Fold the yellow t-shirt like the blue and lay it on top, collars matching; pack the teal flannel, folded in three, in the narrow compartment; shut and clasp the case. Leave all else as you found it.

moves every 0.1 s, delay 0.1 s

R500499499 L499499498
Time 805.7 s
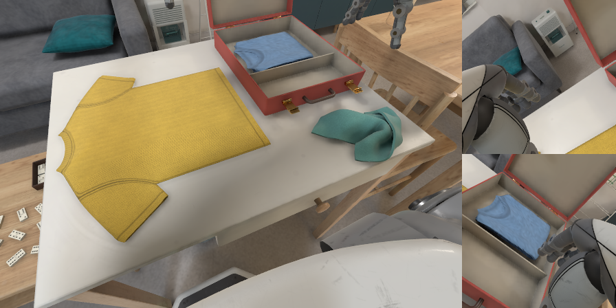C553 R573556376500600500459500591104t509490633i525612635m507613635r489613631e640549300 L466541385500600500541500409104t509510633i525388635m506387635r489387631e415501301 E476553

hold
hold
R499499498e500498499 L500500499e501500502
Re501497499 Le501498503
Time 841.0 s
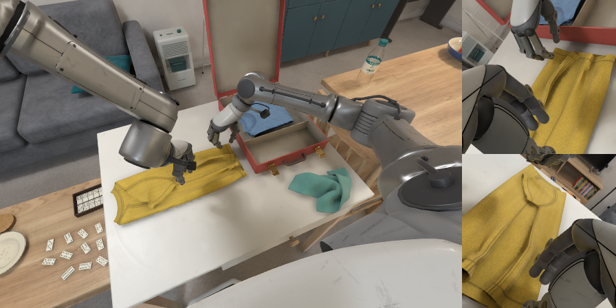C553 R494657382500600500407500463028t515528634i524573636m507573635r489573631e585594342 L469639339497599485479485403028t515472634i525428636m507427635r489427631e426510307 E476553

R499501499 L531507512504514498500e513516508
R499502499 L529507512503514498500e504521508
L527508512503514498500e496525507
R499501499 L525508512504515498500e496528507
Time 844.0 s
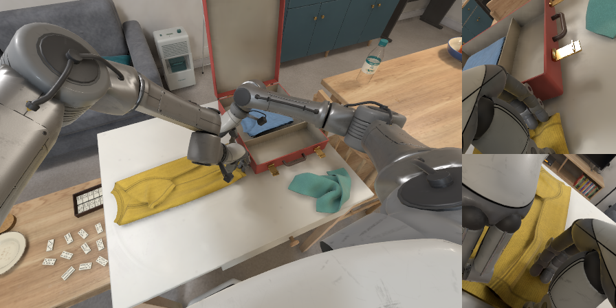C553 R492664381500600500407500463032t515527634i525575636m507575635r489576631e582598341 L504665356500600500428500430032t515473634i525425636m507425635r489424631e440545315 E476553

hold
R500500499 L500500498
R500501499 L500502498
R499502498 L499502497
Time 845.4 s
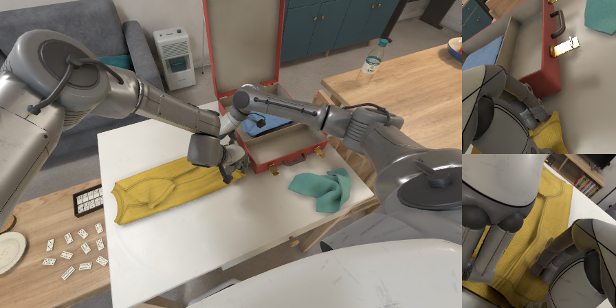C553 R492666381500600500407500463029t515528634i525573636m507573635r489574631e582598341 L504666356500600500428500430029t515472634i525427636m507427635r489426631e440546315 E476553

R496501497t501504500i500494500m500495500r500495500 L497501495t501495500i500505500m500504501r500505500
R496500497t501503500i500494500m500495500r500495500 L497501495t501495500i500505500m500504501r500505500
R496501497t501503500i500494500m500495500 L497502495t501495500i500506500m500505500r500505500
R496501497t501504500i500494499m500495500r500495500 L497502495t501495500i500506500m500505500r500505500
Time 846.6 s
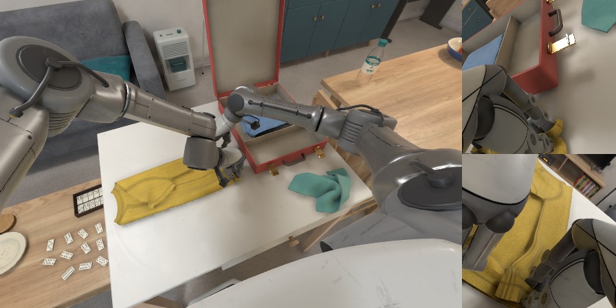C553 R488666380500600500407500463004t516535635i525553636m507556635r489555631e579600342 L501666354500600500428500430003t516461636i526442637m507440636r489444632e434548315 E476553

Rt502512498i499496499m500499499 Lt503479493i497512496m499506497
Rt502519495i498494498m499498498 Lt503476492i497515495m499508497
Rt503524492i497491496m499496497 Lt503477492
Rt503522493 Lt503478492
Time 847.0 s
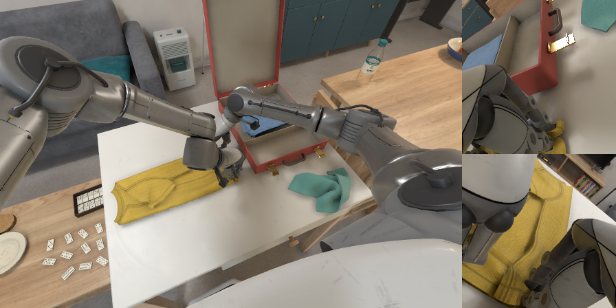C553 R487666380500600500407500463000t516537635i525552635m506555635r489551631e579600342 L501666354500600500428500430000t517458635i527444636m506442635r489447632e434548315 E476553

Rt502522493 Lt503478492
Rt502522493 Lt503478492
Rt502522493 Lt503478492
Rt502522493 Lt503478492
R500502499t502522493 L499501497t503478492
R499500498t502522492 L498499497t503478492
R497496498501499499500t502522492 L497495496t503478492
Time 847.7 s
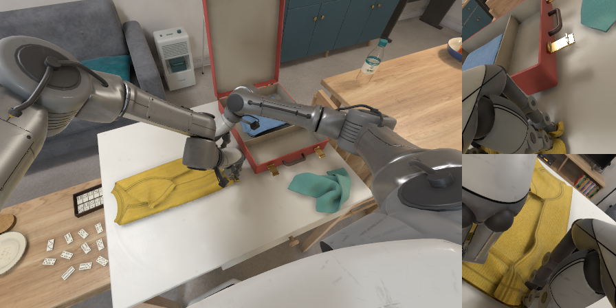C553 R488666380500600500407500463000t516537635i524552635m506555635r489551631e579600342 L501666354500600500428500430000t517458635i527445636m506442635r489448632e434548315 E476553

R495490497t502522492 L496490496501500499500t502478492
R493484496501500498500t502521493 L493484495t502479492
R491479494t502521493 L490480493502500498500t502479492
R488476493501500498500t502521493 L488477492502500498500t502479492
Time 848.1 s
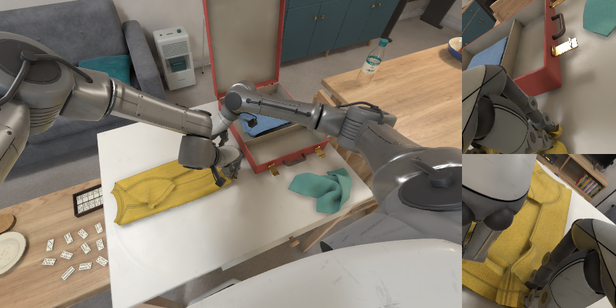C553 R485661378503600501407503462000t516538635i524552635m506555635r489551631e578598343 L499660352501600502428502430000t517457635i527445636m506443635r489448632e426546313 E476553

R487476493501500497500t502521493 L486477492501500498500t502479492
R485477493501500497500t502521493 L485478492501500498500t502479492
R483479492501500497500t502521493 L484480491501500498500t502479492
R482481491t502521493 L482481490501500499500t502479492
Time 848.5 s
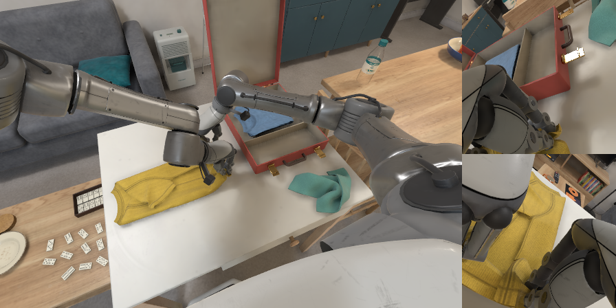C553 R479652376507600503408507462000t516538635i524552635m506555635r489551631e575594346 L493651350504600504429506430000t517457635i527445636m506443635r489449632e414542311 E476553

R481481491501500498500t502521493 L481482490501500499500t502479492
R481482490501500498500t502521493 L480483490501500498500t502479492
R479483490501500497500t502521493 L479484489501500498500t502479492
R478485490501500497500t502521493 L479485489501500499500t502479492
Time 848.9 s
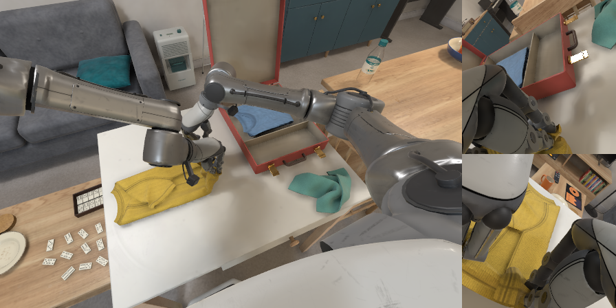C553 R472645372510599504408511463000t516538635i524552635m506555635r489551631e569592349 L485644346506600506429509430000t517457635i527445636m506443635r489449632e403538306 E476553

R477486489501500498500t502521493 L478487489502501499500t502479492
R477487489501500498500t502521493 L478488489t502479492
R477488489501500498500t502521493 L477489488501500498500t502479492
R476489488501500498500t502521493 L477490489501500498500t502479492
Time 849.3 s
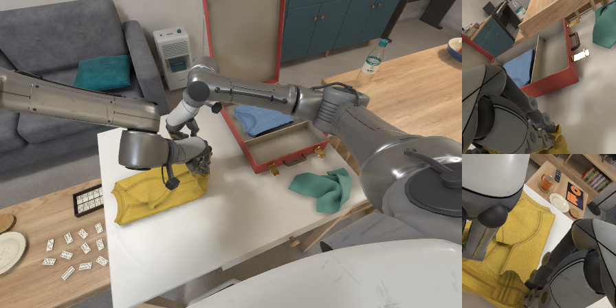C553 R463640369513599505408514463000t516538635i524552635m506555635r489551631e561590351 L476639343508599508429512431000t517457635i527445636m506443635r489449632e392535300 E476553

R476491488501500498500t502521493 L476492488501500498500t502479492
R476492489502499498500t502521493 L475493489501500499500t502479492
R476495488501500498500t502521493 L475495488501500499500t502479492
R475496488501500498500t502521493 L475497488501500499500t502479492
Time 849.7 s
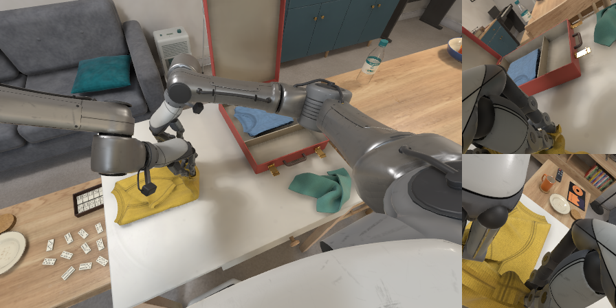C553 R453637365516598507409518463000t516538635i524552635m506555635r489551631e551589353 L466636338510599510429514431000t517457635i527445636m506443635r489449632e382533293 E476553

R475497488501500498500t502521493 L475498488501500498500t502479492
R475497488502500498500t502521493 L475498488501500498500t502479492
R476499489501500498500t502521493 L476499488501500499500t502479492
R476500489501500498500t502521493 L476501488501500499500t502479492
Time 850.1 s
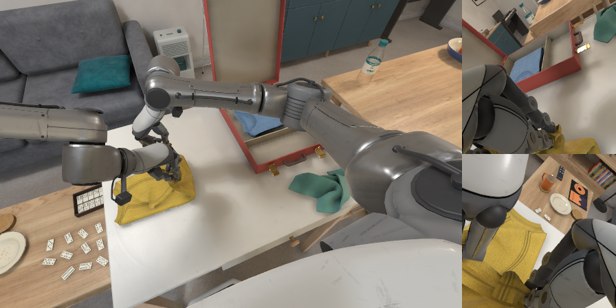C553 R443636360520598508410521463000t516538635i524552635m506555635r489551631e540589353 L456636334513598512429517431000t517457635i527445636m506443635r489449632e373533284 E476553

R476502488501500498500t502521493 L476503488501500499500t502479492
R476504488502500498500t502521493 L476505489502500499500t502479492
R476505488502500498500t502521493 L476506489502500499500t502479492
R477507489501500498500t502521493 L477507489501500498500t502479492
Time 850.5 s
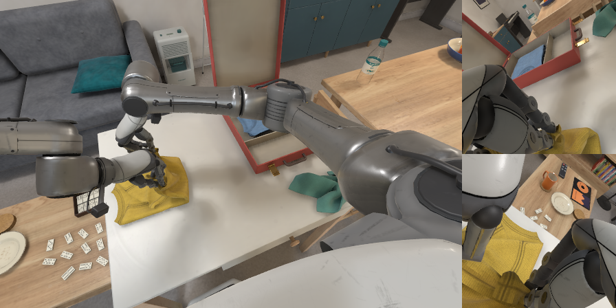C553 R434638357523597509410525463000t516538635i524552635m506555635r489551631e532588352 L447637331514598514430520432000t517457635i527445636m506443635r489449632e367534277 E476553

R478508489501500498500t502521493 L478508489501500498500t502479492e486508481
R479510490501500498500t502521493 L478511490t502479492e486513480
R479511490502500498500t502521493 L479513490501500499500t502479492e488512482
R480514490502500498500t502521493 L480514491502500498500t502479492e492511487
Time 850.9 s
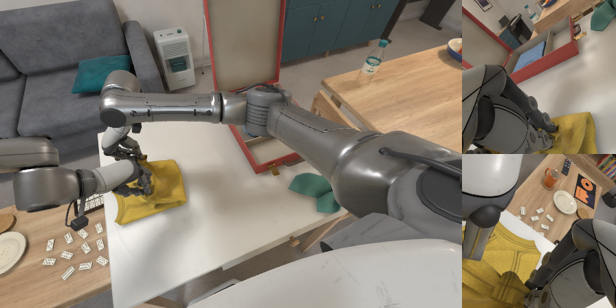C553 R424642352527596511411529464000t516538635i524552635m506555635r489551631e518588348 L436641326516597516430523432000t517457635i527445636m506443635r489449632e359539266 E476553

R481514491502500498500t502521493 L482515491502500498500t502479492e492509487
R483517492501500498500t502521493 L483517492502500498500t502479492e493513488
R484518492501499498500t502521493 L484518493502500498500t502479492e494516490
R486519493502499498500t502521493 L485520493t502479492
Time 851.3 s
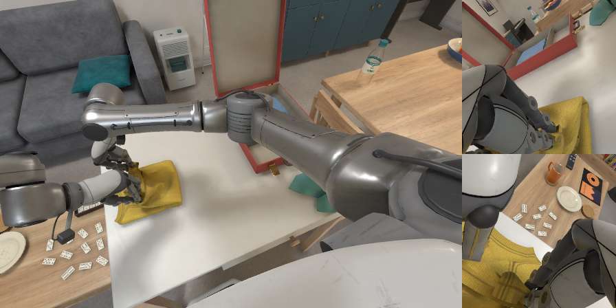C553 R416649349531594512413533464000t516538635i524552635m506555635r489551631e508589343 L429649323520596518431527433000t517457635i527445636m506443635r489449632e356545260 E476553

R487520493502500498500t502521493 L487521493502500499500t502479492
R490519494501500498500t502521493 L490519495502500499500t502479492
R493516495501500499500t502521493 L493517495502500499500t502479492
R496512497501500499500t502521493 L496512497501500499500t502479492
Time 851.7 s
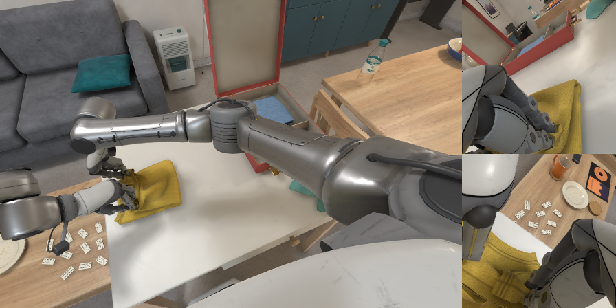C553 R412657347534593514414536464000t516538635i524552635m506555635r489551631e501590337 L424657321521596521431530434000t517457635i527445636m506443635r489449632e354552257 E476553

R499508498t502521493 L499508498t502479492
R500504499501500500500t502521493 L500504499t502479492
Rt502521493 Lt502479492
Rt502521493 Lt502479492
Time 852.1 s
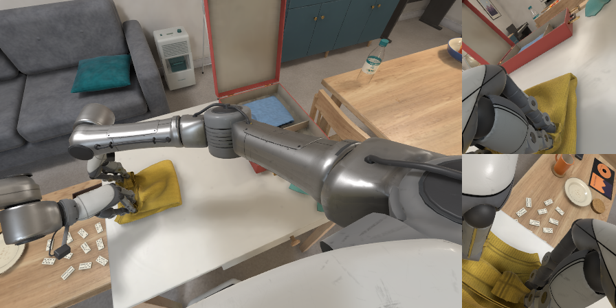C553 R411659347535593514414538465000t516538635i524552635m506555635r489551631e499591336 L423659321522595521431530434000t517457635i527445636m506443635r489449632e354554256 E476553

Rt502521493 Lt502479492
Rt502521493 Lt502479492
Rt502521493 Lt502479492
Rt502521493 Lt502479492
R503499500t502521493 L502499501t502479492
Rt502521493 L503499502t502479492
Rt502521493 Lt502479492
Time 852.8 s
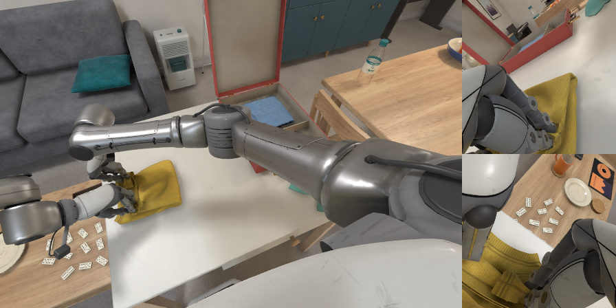C553 R411659347534593515414537465000t516538635i524552635m506555635r489551631e500591336 L424659321522595521431530434000t517457635i527445636m506443635r489449632e354554257 E476553

Rt502521493 L502499500501500500500t502479492
Rt502521493 Lt502479492
Rt502521493 Lt502479492
Rt502521493 Lt502479492
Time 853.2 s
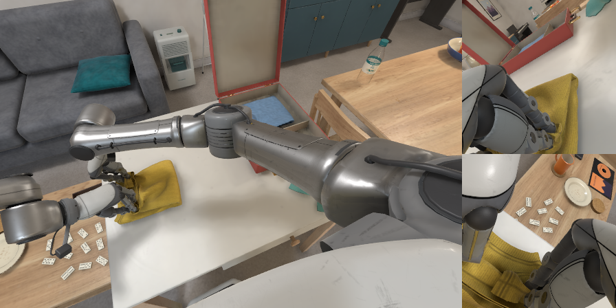C553 R411659347534593515414537465000t516538635i524552635m506555635r489551631e500591336 L424659321522595522431531434000t517457635i527445636m506443635r489449632e354554256 E476553

R502498499499500502500t502518493i499493497m500497498r500502500 L502500499498500502500t502482493i496509496m500503498r500498500
R502498500497500506500t500507497i501504500m501506500r500509501 L502500499495500505500t500495497i498497500m501495500r500492500
R503498500496500509500t499495499i501516502m501514501r500517501 L502499500493500507500t498510499i498487500m501486500r500481500
R503499500496500510500t498490500i500518501m500518501r500522501 L501498500492500508500t497516500i500483500m500485501r500484500
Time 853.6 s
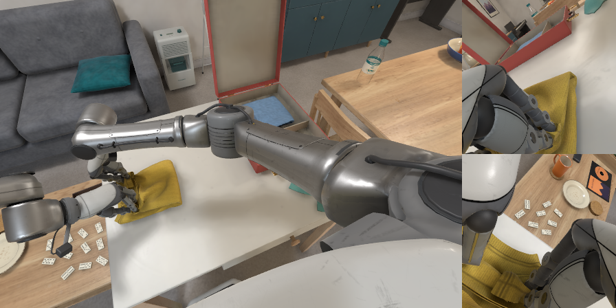C553 R411659347530595512412532464002t516538634i524553635m507558635r489557632e504593338 L424659321518597518430525433000t518456634i526442636m506440635r489444632e356550261 E476553

R501499499496500510500t498487500i500520498r500514499e514506503 L500498499491500509500t497517500i499484498m500488500r500491499
R500499499496501510500t499493500i500511499 L499499498491500509500t499509500i499492499m500495500r500493500
R499499499496501510500i501505500 L498499497492499509500i499498500r500495500
R499499499496500510500 L498500497492500509500
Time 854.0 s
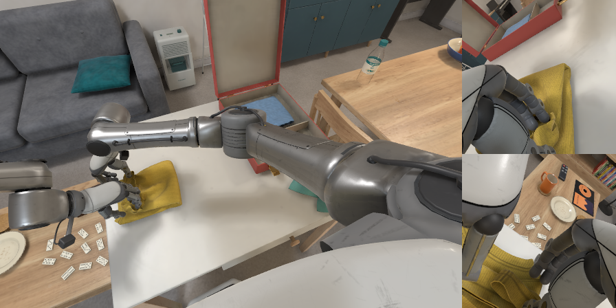C553 R410660346516598507409517463031t515527634i525574635m506574636r489574631e510597339 L422660320507600506428509431030t515473634i525426635m507426635r489428631e363540272 E476553

R499498498496500510500i500499500 L498499497492500509500
R499499498496500510500 L497499498491500509500
R498500498496500510500 L496499497492500508500
R496499498496500509500 L495499496494500506500
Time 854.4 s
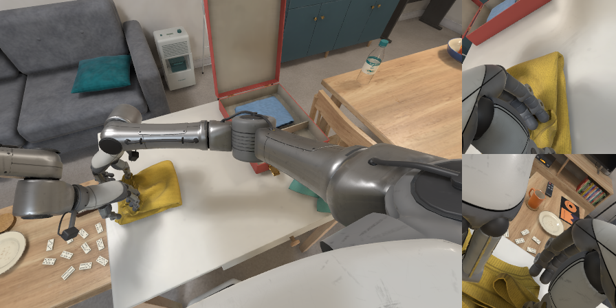C553 R408660346502600501407502462031t515527634i525574635m506574636r489574631e515601338 L420660319495600495429492430031t515473634i525426636m507426635r489426631e373530284 E476553

R495500497497500508500 L494499494496500505500
R493499496497500508500 L492499493497500504500
R492500495497500508500 L492499493496500504500
R491500495497500508500 L492499493496500504500
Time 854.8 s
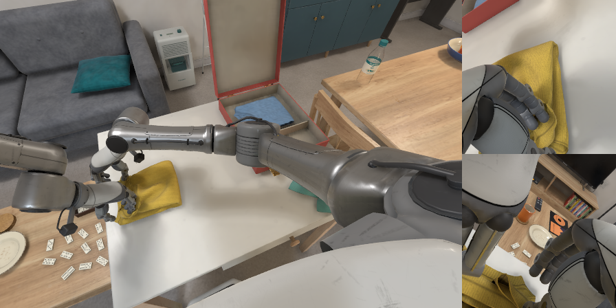C553 R405660345491599496408490462031t515527634i525574635m506574636r489574631e516605336 L417660316489599489430484431031t515473634i525426636m507426635r489426631e378526288 E476553

R491499495498500506500 L492499494
R491499495 L491499493
R489499493 L490500493
R488499492 L490500493
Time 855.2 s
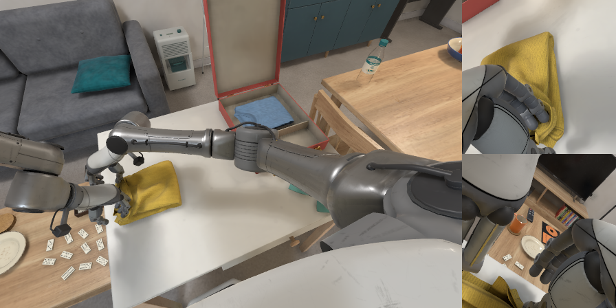C553 R400660343484599494409483463031t515527634i525574635m506574636r489574631e513605334 L412660314486598486430480431031t515473634i525426636m507426635r489426631e378524288 E476553

R490499494 L490499493
R492499495 L491499493499500501500
R495497496 L491498494500500500500
R497495497500499500500 L491496494502500498500
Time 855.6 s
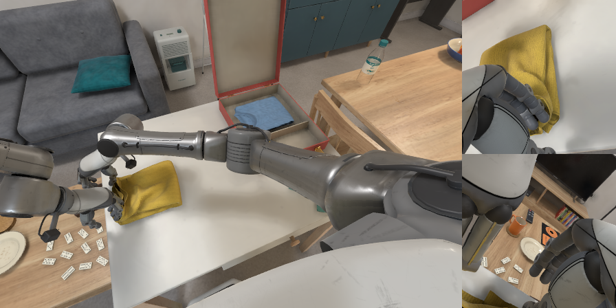C553 R396660340484599494409483463031t515527634i525574635m506574636r489574631e510605333 L408660311485598486430479432031t515473634i525426636m507426635r489426631e377524286 E476553

R498491498500499499500 L491493494503500497500
R498488497501499498500 L491490494503500497500
R500486497501498499500 L492488494504500497500
R501486498501498499500 L493487494504500497500
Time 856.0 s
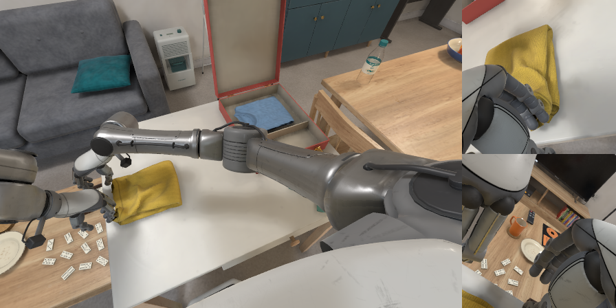C553 R394657340486599494409485461031t515527634i525574635m506574636r489574631e508602334 L404657309490599490429485431031t515473634i525426636m507426635r489426631e370522278 E476553

R503487498501497498500 L492487493504500496500
R504489498501493498500 L492487493504500495500
R508491499501491498500 L491487492505501494500
R512491499502490497500 L491486492505501494500
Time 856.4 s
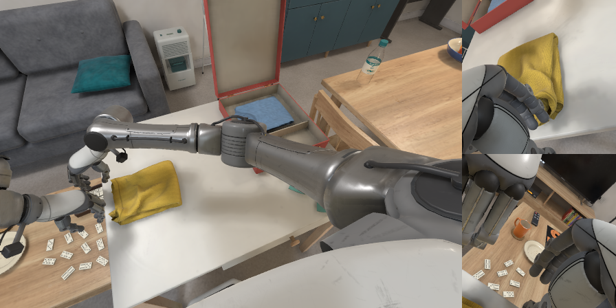C553 R395652339489599495412488454031t515527634i525574635m506574636r489574631e507599336 L401652307496600496428494430031t515473634i525426636m507426635r489426631e363520267 E476553

R518491499502490497500 L492486492505501494500
R523491500502490497500 L492485491505501494500
R527492501502490497500 L492485491506501494500
R530493501502489497500 L492484491506500494500
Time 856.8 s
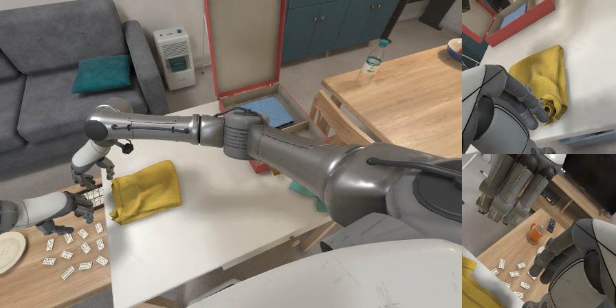C553 R403649339493600497419493442031t515527634i525574635m506574636r489574631e511596340 L397646304504600504427506432031t515473634i525426636m507426635r489426631e358519256 E476553

R533494500501489497500 L492484490505500494500
R537494501501490497500 L491483490505501494500
R541494502501490497500 L491483490506501495500
R543495502501490497500e527494513 L492482489506501495500
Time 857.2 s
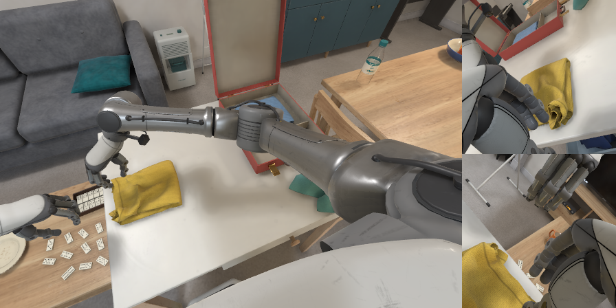C553 R416647340497600499428497431031t515527634i525574635m506574636r489574631e522596345 L393640301513598512428518433031t515473634i525426636m507426635r489426631e354517244 E476553

R535496501501492497500 L494486490504501495500
R519498500 L497492495
R506500500 L500498499
hold
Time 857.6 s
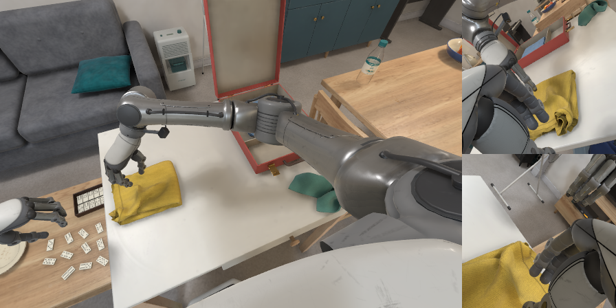C553 R427646340500600500434500425031t515527634i525574635m506574636r489574631e527595348 L391635298518597517428525435031t515473634i525426636m507426635r489426631e353516239 E476553

hold
hold
hold
L502498499
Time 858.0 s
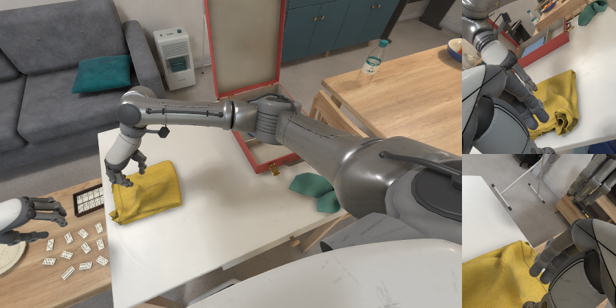C553 R427646340500600500434500425031t515527634i525574635m506574636r489574631e528595347 L391636298518597516428525435031t515473634i525426636m507426635r489426631e353516239 E476553

hold
L501499499
hold
hold
R502499499500498500500t500499500i500502500m500502500r500502500
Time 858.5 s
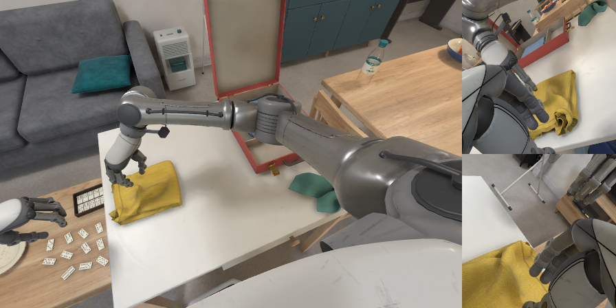C553 R427646341500600500434500425031t515527634i525574635m506574636r489574631e527595347 L391635298518597516428524435031t515473634i525426636m507426635r489426631e353516239 E476553

R502499498500497500500t499495500i500505500m500505500r500506500
R503499498500497501500t499492500i500509500m500508500r500509500
R503500498499497501500t498490500i500510500m500510500r500510500
R503500499499497501500t498489500i500511500m500511500r500510500
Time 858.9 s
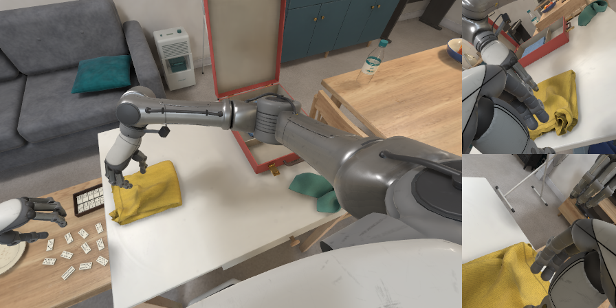C553 R428646340500600499437499422047t513520634i525582635m506582636r489583631e527595347 L391635298518597516428524435031t515473634i525426636m507426635r489426631e353516239 E476553

R502500499500497500500t498489500i500511500m500511500r500511500
R502500499500497500500t498489500i500511500m500511500r500511500
R503500498499497500500t498489500i500511500m500511500r500511500
R503500499499497501500t498489500i500511500m500511500r500511500
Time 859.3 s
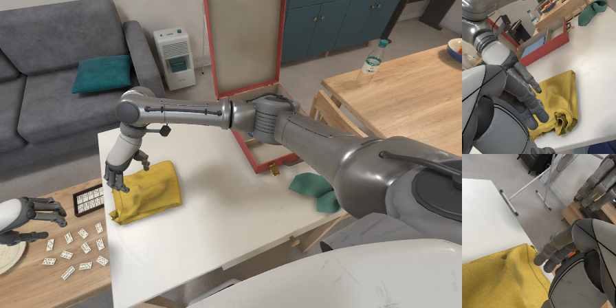C553 R428647340499600499441498419075t511506634i525597636m506597636r489597631e527594347 L391635298518597516428524435031t515473634i525426636m507426635r489426631e353516239 E476553

R503501499500497501500t498489500i500510500m500511500r500511500
R502501499500497500500t498490499i500510499m500510499r500510500
R502501498499497500500t499492498i500508499m500509499r500508500
R502500499499497501500t499495499r500505500
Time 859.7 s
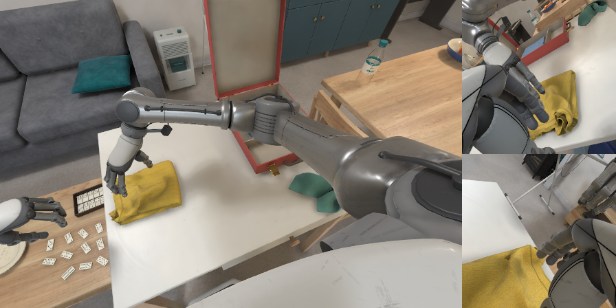C553 R429647339499600498445497417101t509493634i525610635m506610635r489611631e526594347 L391635298518597516428524435031t515473634i525426636m507426635r489426631e353516239 E476553

R503501499500497501500
R503501500500497500500
R502501499500497500500
R502501499499497500500
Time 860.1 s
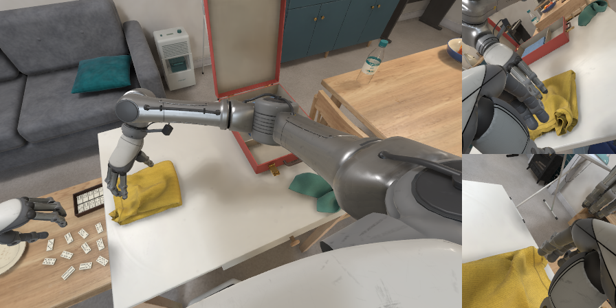C553 R429648339498600497448497415104t509490633i525612635m506613635r489613631e526595347 L391635298518597516428524435031t515473634i525426636m507426635r489426631e353516239 E476553

R502502499
R502502499500499501500
R503502499500498501500
R503503499
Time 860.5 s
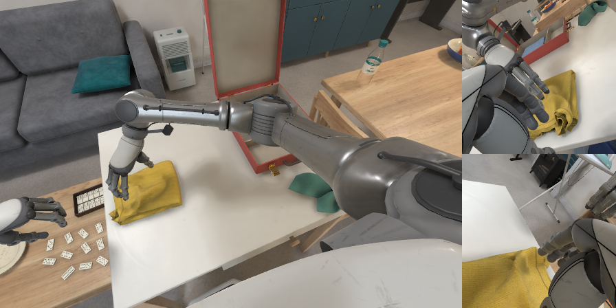C553 R430649339498600497451496413104t509490633i525612635m506613635r489613631e525595347 L391635298518597516428524435031t515473634i525426636m507426635r489426631e353516239 E476553

R502503500500499500500
R502504500500499500500
R502503499500498500500
R502504499499498500500
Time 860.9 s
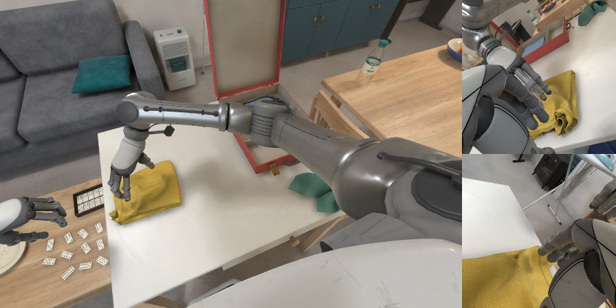C553 R430651339498600496452495412104t509490633i525612635m506613635r489613631e525596346 L391635298518597516428524435031t515473634i525426636m507426635r489426631e353516239 E476553

R501504499
R501505499
R501506499
R501507499
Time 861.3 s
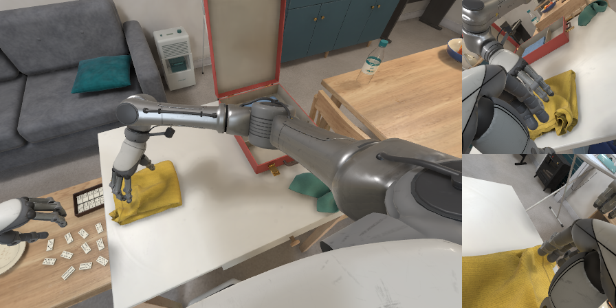C553 R430654339498600495453495412104t509490633i525612635m506613635r489613631e524597345 L391635298518597516428524435031t515473634i525426636m507426635r489426631e353516239 E476553

R501508500
R502509500
R502509500
R502506499
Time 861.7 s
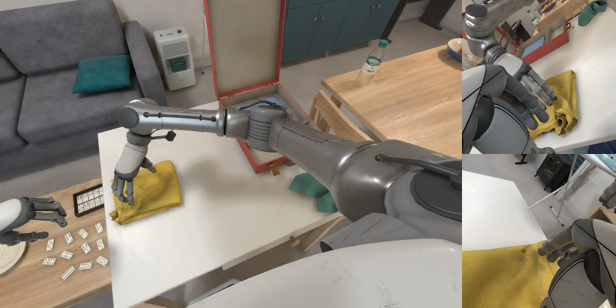C553 R430658339498600495453495412104t509490633i525612635m506613635r489613631e523598344 L391635298518597516428524435031t515473634i525426636m507426635r489426631e353516239 E476553

hold
R501499499
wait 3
R501501500
R501505499
